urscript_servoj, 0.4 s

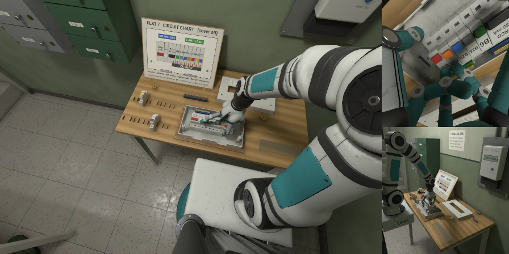R joints -16 5 139 11 34 7, 385 120 94, 0 11 -99, 100 0 0, 42, tips 0 -59 147, 111 -36 130, 10 13 146, -7 10 143, 20 7 93. Torso joints 685. Base. Camera 1 200 760, 43 10 -90, 23 -97 0
servoj([-0.2749, 0.0867, 2.4336, 0.1920, 0.5954, 0.1165])
rq_move(187)
set_thumb([0.000, -0.059, 0.147])
set_index([0.111, -0.036, 0.130])
set_middle([0.010, 0.013, 0.146])
set_ring([-0.007, 0.010, 0.143])
set_little([0.020, 0.007, 0.093])
set_torso([0.685])
set_base([0.000, 0.000, 0.0000])

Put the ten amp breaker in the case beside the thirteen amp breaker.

servoj([-0.2761, 0.0720, 2.4357, 0.1927, 0.6164, 0.1198])
rq_move(176)
set_middle([0.009, 0.014, 0.147])
set_ring([-0.014, 0.017, 0.149])
set_torso([0.684])
set_base([0.000, 0.000, -0.0001])
